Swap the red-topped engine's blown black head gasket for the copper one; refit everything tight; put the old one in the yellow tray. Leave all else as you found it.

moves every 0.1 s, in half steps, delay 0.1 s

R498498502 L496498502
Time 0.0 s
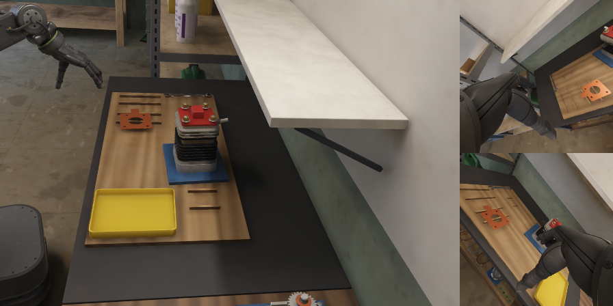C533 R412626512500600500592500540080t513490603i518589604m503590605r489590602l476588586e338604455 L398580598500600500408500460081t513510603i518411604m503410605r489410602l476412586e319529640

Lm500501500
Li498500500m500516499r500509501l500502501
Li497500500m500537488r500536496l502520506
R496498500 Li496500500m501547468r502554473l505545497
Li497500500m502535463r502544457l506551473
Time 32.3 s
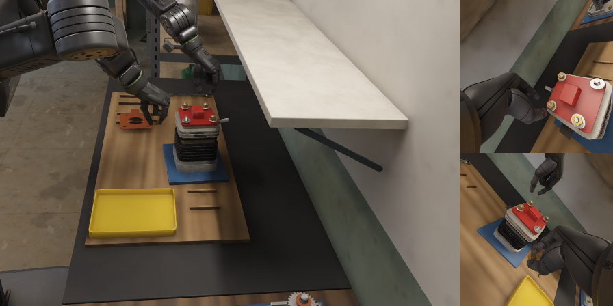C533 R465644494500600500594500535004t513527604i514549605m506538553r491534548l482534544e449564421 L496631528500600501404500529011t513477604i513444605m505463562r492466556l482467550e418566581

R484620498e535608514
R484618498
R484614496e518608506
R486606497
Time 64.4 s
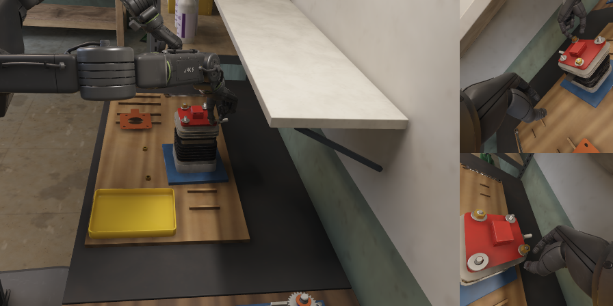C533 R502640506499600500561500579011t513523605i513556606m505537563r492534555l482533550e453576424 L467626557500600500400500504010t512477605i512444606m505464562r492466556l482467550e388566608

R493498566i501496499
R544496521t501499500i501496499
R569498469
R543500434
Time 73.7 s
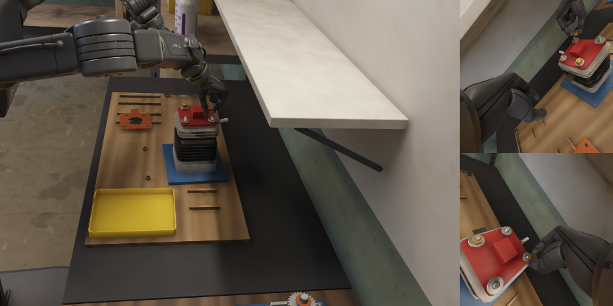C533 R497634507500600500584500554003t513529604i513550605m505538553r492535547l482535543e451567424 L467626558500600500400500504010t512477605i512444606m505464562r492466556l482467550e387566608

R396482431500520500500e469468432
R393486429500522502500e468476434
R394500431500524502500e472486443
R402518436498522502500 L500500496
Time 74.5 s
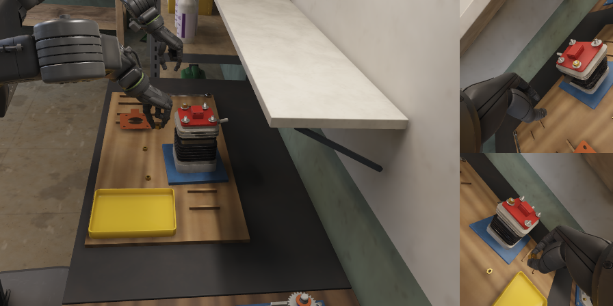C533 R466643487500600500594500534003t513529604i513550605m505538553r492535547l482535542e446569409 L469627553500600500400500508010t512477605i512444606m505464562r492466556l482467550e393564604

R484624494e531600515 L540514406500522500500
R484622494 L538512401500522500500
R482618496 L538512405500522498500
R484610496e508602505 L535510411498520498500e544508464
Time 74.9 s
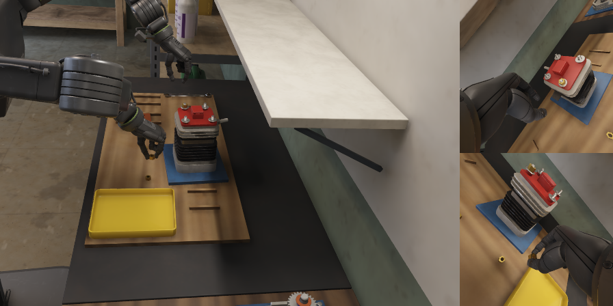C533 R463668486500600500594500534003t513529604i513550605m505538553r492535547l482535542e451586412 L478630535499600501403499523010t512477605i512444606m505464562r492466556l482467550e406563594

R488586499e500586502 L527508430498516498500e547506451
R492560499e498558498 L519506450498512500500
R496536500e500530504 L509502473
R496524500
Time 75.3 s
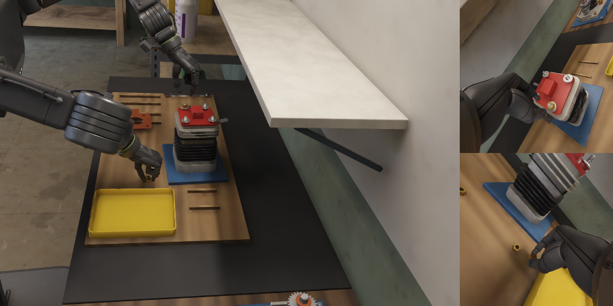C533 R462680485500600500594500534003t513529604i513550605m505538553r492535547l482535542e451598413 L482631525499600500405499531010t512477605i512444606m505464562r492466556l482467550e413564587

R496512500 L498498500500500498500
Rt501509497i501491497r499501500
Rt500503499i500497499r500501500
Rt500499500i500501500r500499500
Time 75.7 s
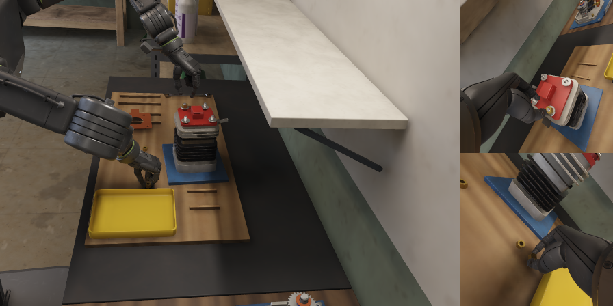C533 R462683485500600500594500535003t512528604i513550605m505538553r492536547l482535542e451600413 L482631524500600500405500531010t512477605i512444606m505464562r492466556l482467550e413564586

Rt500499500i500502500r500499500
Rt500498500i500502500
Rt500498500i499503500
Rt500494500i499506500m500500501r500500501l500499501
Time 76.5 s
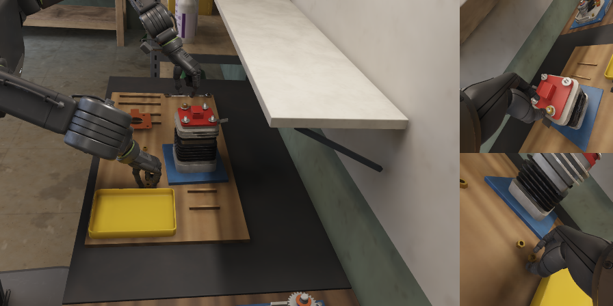C533 R462683485500600500594500535017t513519604i513560605m505538556r492533551l482534545e451600413 L482631524500600500405500531010t512477605i512444606m505464562r492466556l482467550e413564586

Rt500499500i500501500m500499505r500500504l501499505
Rt500504500i500499500
Rt500509499i501494500m500500501r500501501l500501500
Rt500514497i501489498m500500497r500500497l500500498
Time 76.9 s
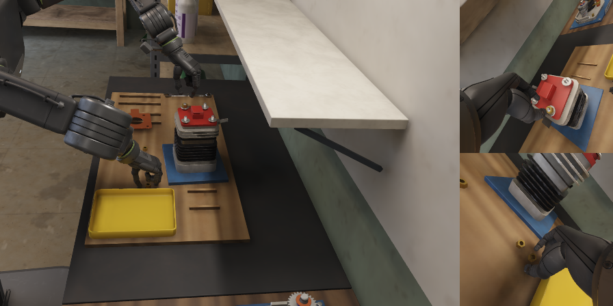C533 R462683485500600500594500535017t513519604i513561605m505536562r492534555l482532550e451600413 L482631524500600500405500531010t512477605i512444606m505464562r492466556l482467550e413564586

Ri501490498
Rt501508498i501492498m500500497r500500498l501500498
Rt500491503i499506502m500500502r500500502l500500502
R498498502t500488503i499508502m500499503l500500502 L496498502
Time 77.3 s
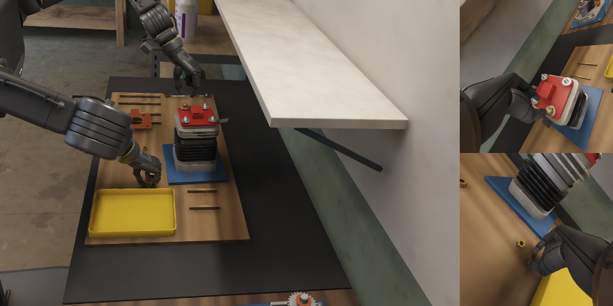C533 R462683485500600500594500535004t513528603i514553604m505536559r492534553l482533548e451600413 L482631524500600500405500531010t512477605i512444606m505464562r492466556l482467550e413564586

R500498502t499488502 L496498504
R500500502t499494501i499505501m500500502r500500502
Rm500501501
Rt500499500
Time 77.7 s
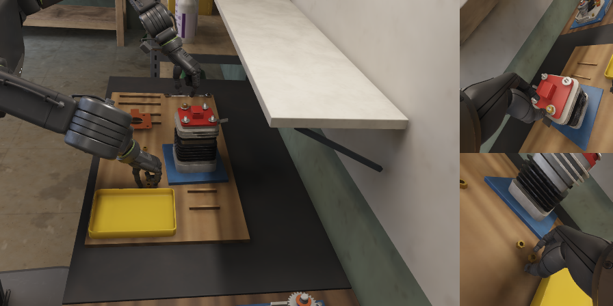C533 R462682485500600500594500535018t512517605i512560606m506536562r492534556l482533550e451599413 L482631525500600500405500531010t512477605i512444606m505464562r492466556l482467550e413564587

hold
Rt500500499
Rt500502499i499500500 L498510500
L498526502500498500500
Rt500502500 L498540502500496500500
Ri500499500 L498544502500496500500
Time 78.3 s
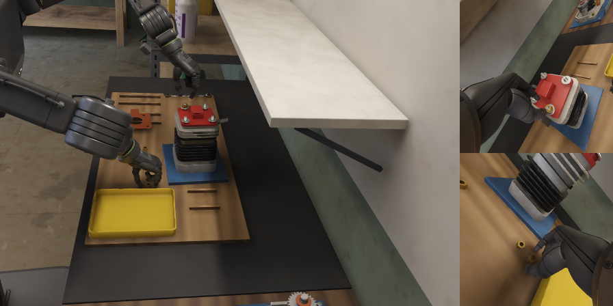C533 R462682486500600500594500535016t512519604i512560606m506536562r492534556l482533550e451600413 L482634525500600500405500530010t512477605i512444606m505464562r492466556l482467550e414566587

L498536502t500494500i501506500
L498520502500498500500
Li501507500
Lt500500499i500507500
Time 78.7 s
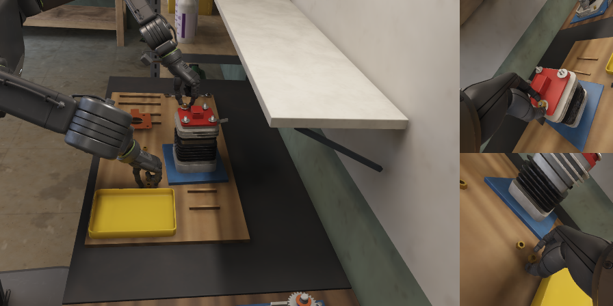C533 R462682486500600500594500535015t512520604i512560606m506536562r492534556l482533550e451600413 L482640525500600500404500529005t512474605i513449606m505464562r492466556l482467550e415569587

Ri501499500 Lt500495498i500505498
Lt501487496i502512495m500500498r500500498l500500498
Lt502480493i503517491m500500497
Ri500498499 Lt503478492i504519491r500500497l501500498
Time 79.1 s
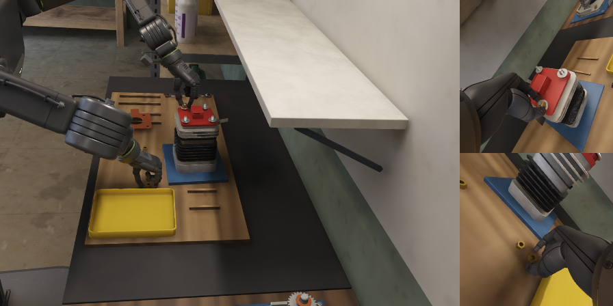C533 R462682485500600500594500534015t512520604i513560606m506536562r492534556l482533550e451600413 L482640525500600500404500529003t512473604i513452605m505463561r492466554l482467549e415569587

L498498500500494500500m500500497l501500498
L498498500500480500500r500500498
Ri500499500 L498498500500464500500m500500497r500500498l500500498e512492479
L498498498500446498500
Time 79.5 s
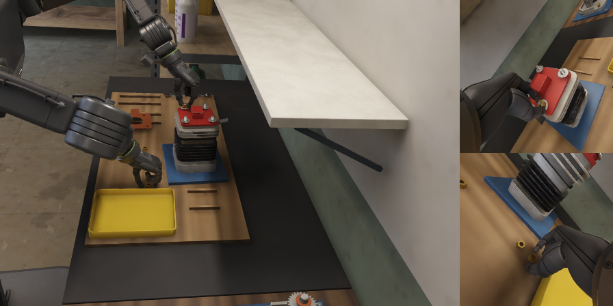C533 R462683485500600500594500534014t512520604i513558605m506536562r492534556l482533550e451600413 L482640525500600500402500521002t512472604i513452605m505463558r492466552l483467547e416568585

Ri500501500 L498498500500434498500m500500497r500500498l500500498
L498498500500428498500
Ri500501501 L498498500500428500500m500500498r500500498l500499498e527494448
L498498500500426500500
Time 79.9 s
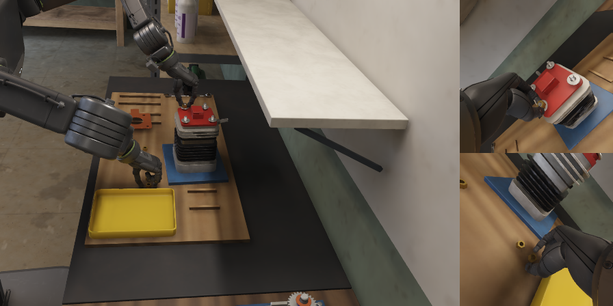C533 R462683485500600500594500534014t513520604i513558605m506536562r492534556l482533550e451600413 L482640525500600500402500481002t509472604i513452605m505463555r492467550l482467545e420567578

L498500500502428500500t507479492i503518492m500499498r500499498l500499498e525478430
L498498500502432500500
Ri499501500 L498498500500442500500e516480439
L500498498500458500500t509480493r500499499e511482449
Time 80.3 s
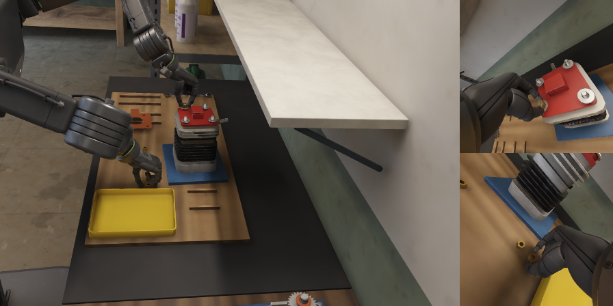C533 R462682485500600500594500534014t512520604i513558606m506536562r492534556l482533550e451600413 L481640525500600500422500437001t508471604i520453605m505462553r492466548l482465543e424564567

L500498498500474500500
Lt511481493i497517492l500499500
Lt506490497i497511495
Ri500502500 Lt500501500i501500500l500501500
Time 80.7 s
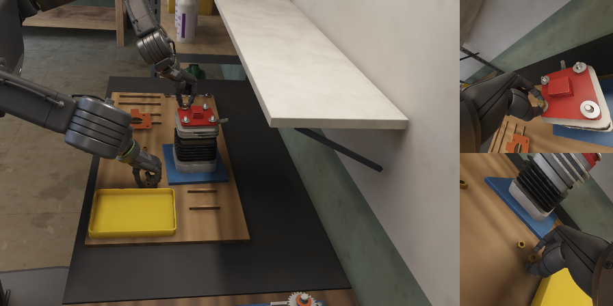C533 R462683486500600500594500535014t512520604i512558605m506536562r492534556l482533550e451599413 L482640525500600500430500429001t508471604i517453605m505462553r492465547l482465543e424563563

Li503500500l500501500
Lt500501500i502499500
Lt501501500i501498500
Lt501502500i501497500r500501501
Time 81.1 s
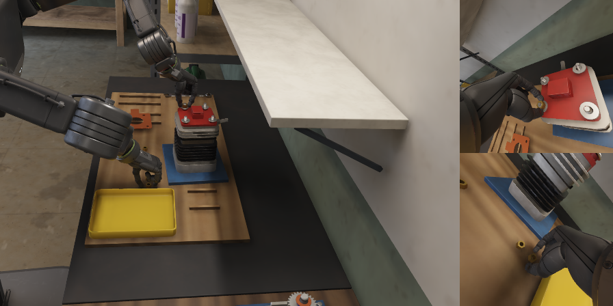C533 R462683485500600500594500535014t512520604i513558605m506536562r492534556l482533550e451599413 L482640525500600500430500429004t507474604i520452605m505462553r492465547l481466543e424562563

Lt504504500i498494500m500501504l501501502
Lt505503500i496495500m500502506r500501505l501501504
Li495496500m500501507
Lt502500500m500500505
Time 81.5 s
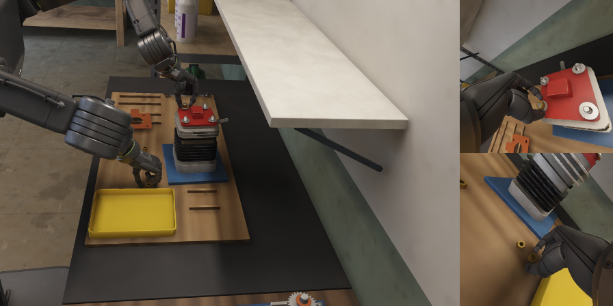C533 R462683485500600500594500535014t512520604i513558605m506536562r492534556l482533550e451599413 L482640525500600500430500429010t511477604i517446605m505464557r492466550l482467546e424562563

Li497499500m500499504r500500502l500500501
Li497499500l500500501
Lm500500501r500500502l500500501
Ll500500501
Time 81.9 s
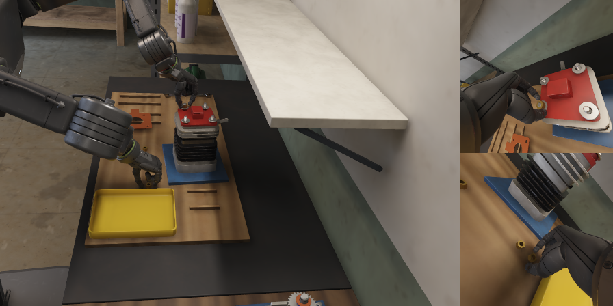C533 R462683485500600500594500535014t512520604i513558605m506536562r492534556l482533550e451599413 L482640525500600500430500429011t512477604i513445605m505463562r492466553l482467547e424562563

Lr500500502l500500501
Ll500500501
R498488500 L491498509500508500500l500500501e493492507
R498466500 L479498524500522500500l500500502
R499438494 L480498536500526500500
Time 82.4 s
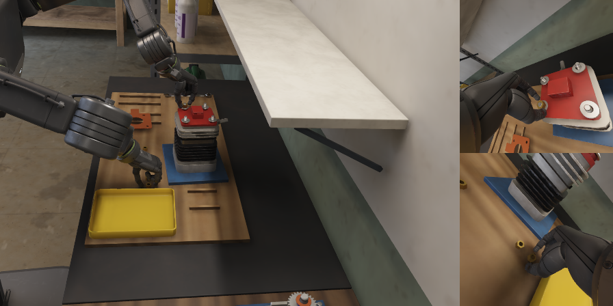C533 R462679485500600500594500535015t512520604i513560605m506536562r492534556l482533550e451598412 L480640527500600500424500435010t512477604i513444605m505463562r492466555l482467550e423561565

R499410486i500499500e489438467 L494498538500518500500e486498535
R504392476e480424458 L519500510500508500500
R511382471e471418447 L548500463
R524380466500502500500e463422446 L539500432
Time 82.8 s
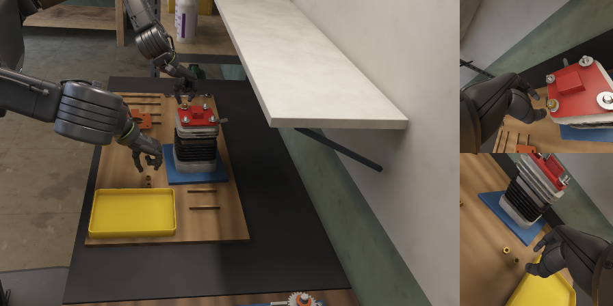C533 R463663482500600500594500534015t512520604i513559605m506536562r492534556l482533550e448586405 L483640529499600500421500439011t509478604i513444605m505463562r492466555l482467550e423561567

R538384466500504500500e461428452 L499498428
R556390467500508500500 L460496460t514497502
R573400469500512500500 L435498522t510496501
R583408474500514500500 L451498565t503499500
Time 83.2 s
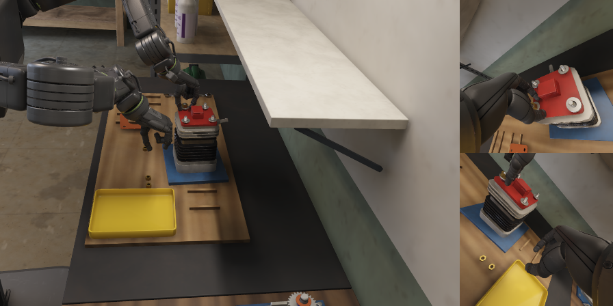C533 R475641474500600501596500529015t512520604i513559605m506536562r492534556l482533550e441574397 L479640522500600501420501440013t514477605i514438606m505463562r492466555l482467550e423561564

R584410482498514500500 L492500576t500500499
R574420485498512500500 L530498539t499500500i500506499e501510508
R560438486500510500500 L561498476e527520454
R542464484 L547500432i500501500e531518435
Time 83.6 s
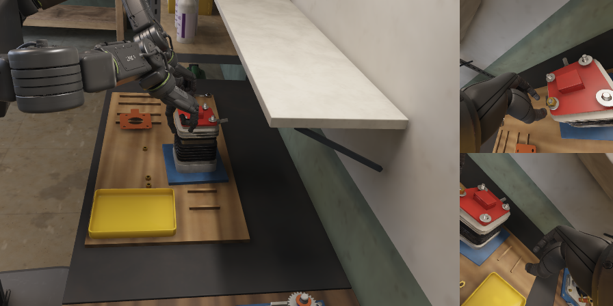C533 R487628473499600500597501523015t512520604i513559605m506536562r492534556l482533550e439569396 L483640529500600500421500439011t512477605i513444605m505464562r492466555l482467550e422561567

R523482488500504498500 L502500424e520506446
L460500460
L435500522t511496500
L449498565t503499500
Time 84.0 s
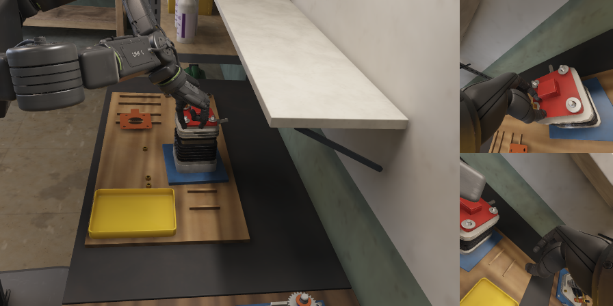C533 R490626470500600500598500521015t512520604i513559605m506536562r492534556l482533550e439569396 L480640521500600501421501439013t513477605i513441606m505464562r492466555l482467550e423561564

L490498575t500499500
L532496537i499506499e501510508
L561498476t499500500i500501500e527522454
L547500432e533520433
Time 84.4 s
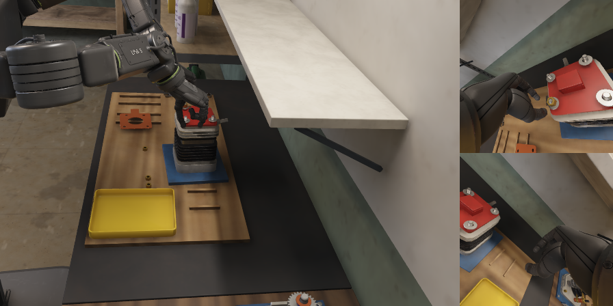C533 R489626472500600500598500521015t512520604i513559605m506536562r492534556l482533550e439569396 L483640529500600500421500439010t512477605i512445605m505464562r492466555l482467550e422561567

L501500426e522508446
L460498458e499490486
L435500522t511496500e478478536
L449498565t503498500e472482559
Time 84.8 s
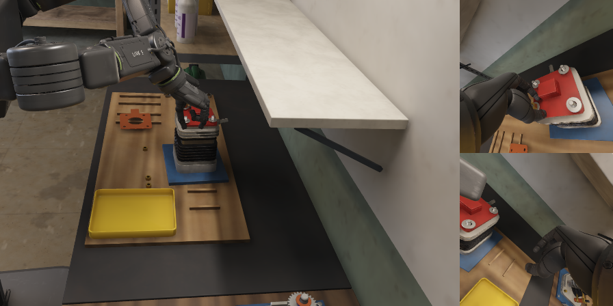C533 R491627470500600500598500521015t512520604i513559605m506536562r492534556l482533550e439569396 L479640523500600501420501439014t514477605i514438607m505464562r492466555l482467550e423560564

R493496507 L490498575t500499500e478496554
L532496537i499506499e503514510
L563498474i500502500e529528457
L547500432e533522435
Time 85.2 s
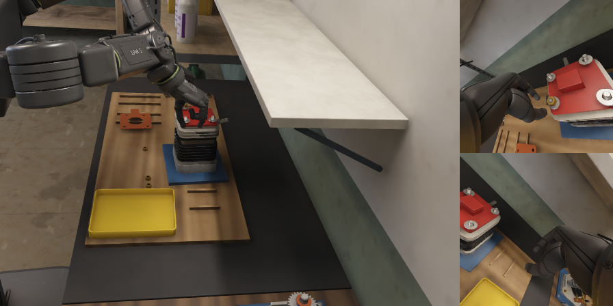C533 R489626472500600500598500521015t512520604i513559605m506536562r492534556l482533550e439569396 L484640528499600500421500439011t505478604i513445606m505464562r492466555l482467550e422561567

L501500426e520506446
L460498458i500500499
L436500520t512496500
L451498563t503499500
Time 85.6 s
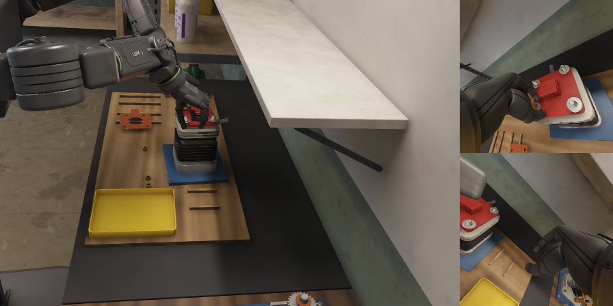C533 R490627470500600500598500521015t512520604i513559605m506536562r492534556l482533550e439569396 L479640522500600501420501440013t514477605i514439606m505464562r492466555l482467550e423560563

L490498577t500500499
L530496539t498500500
L561498476t499500500e527522454
L547500432e533518431
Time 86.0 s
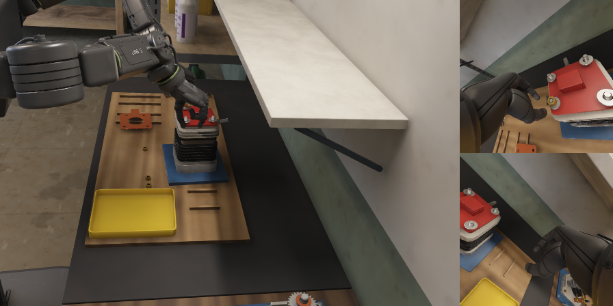C533 R489626472500600500598500521015t512520604i513559605m506536562r492534556l482533550e439569396 L483639529500600500421500439010t513477604i513444605m505464562r492466555l482467550e422561568

L504500424e520504444
L460498458t512499501e499490486
L436500520t511496500e478478534
L436498556t503499500
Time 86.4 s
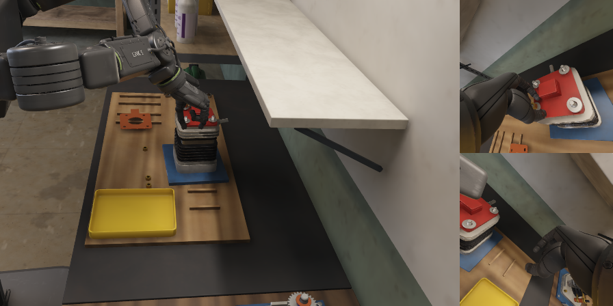C533 R490627470500600500598500521015t512520604i513559605m506536562r492534556l482533550e439569396 L480640521500600501421500439012t513477604i513443605m505464562r492466555l482467550e423560563

L457500550t500499500i499502500
Li499507499
L491498505t499500500i500502500
hold
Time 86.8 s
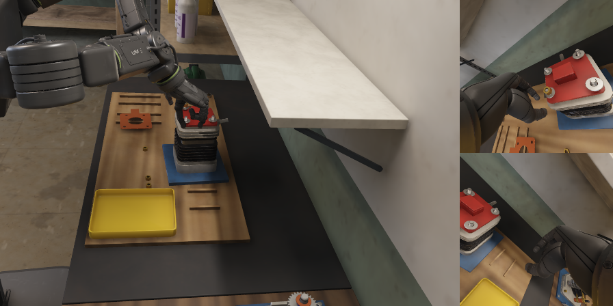C533 R489626472500600500598500521015t512520604i513559605m506536562r492534556l482533550e439569396 L475639528500600500421500439010t513477604i513445605m505464562r492466555l482467550e420558569

hold
hold
hold
L497498506
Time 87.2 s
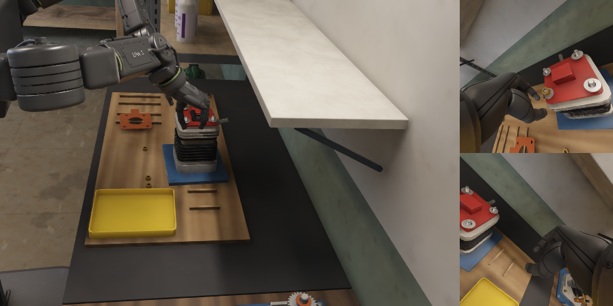C533 R490626471500600500598500521015t512520604i513559605m506536562r492534556l482533550e439569396 L475640527500600500421500439010t513477604i513445605m505464562r492466555l482467550e420558569

R496498504
hold
hold
hold
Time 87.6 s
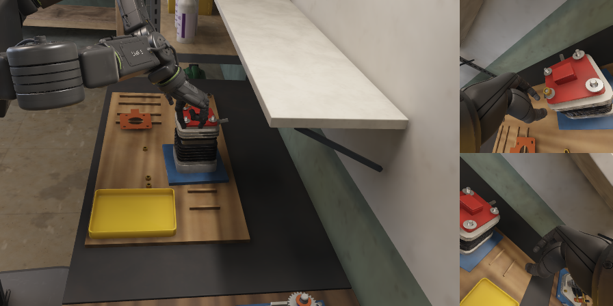C533 R490626471500600500598500521015t512520604i513559605m506536562r492534556l482533550e439569396 L475640528500600500421500439010t513477604i513445605m505464562r492466555l482467550e420558569

hold
L518498518
L544498527
L563498496
L561498452e532524441
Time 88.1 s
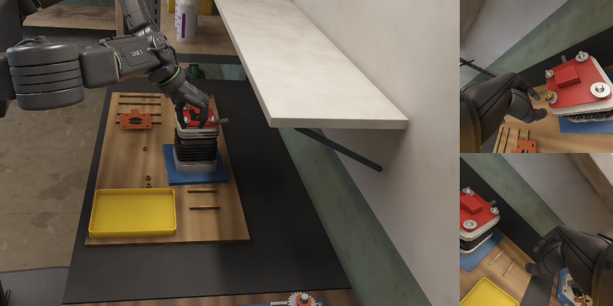C533 R490626471500600500598500521015t512520604i513559605m506536562r492534556l482533550e439569396 L480639530499600500421500439010t513477604i513445605m505464562r492466555l482467550e421561569

L523500430e526512438
L478498437e510496461
L447498487t515494501e489482511
L437498544t506497500e470478553
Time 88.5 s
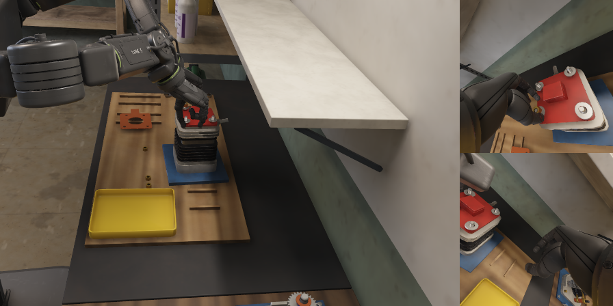C533 R490626472500600500598500521015t512520604i513559605m506536562r492534556l482533550e439569397 L483640521500600500421500439012t511479605i513445605m505464562r492466555l482467550e424561562

L470498573t501499500e474488560
L509500565e488504535
L547496509
L559498450
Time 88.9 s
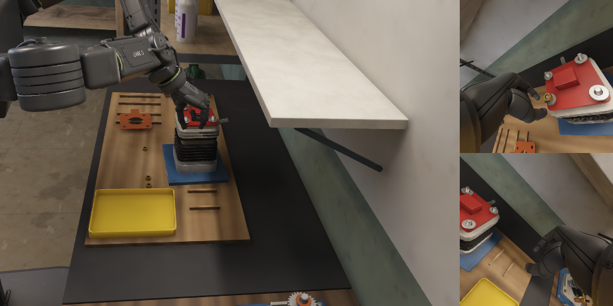C533 R489626472500600500598500521015t512520604i513559605m506536562r492534556l482533550e439569397 L480639531500600500421500439010t513477605i513444605m505464562r492466555l482467550e421560569

L528500424
L480500436
L447498491t513494500e489482509
L433498545t503498500e471474549
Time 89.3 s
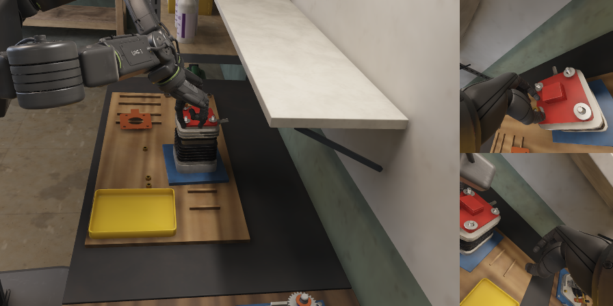C533 R490627471500600500598500521015t512520604i513559605m506536562r492534556l482533550e439569397 L482640521500600501421500439011t513478605i513445605m505464562r492466555l482467550e424561562

L460496562e475484552
L492498543t499500500e489500527
L519498508e507508495
L528500481
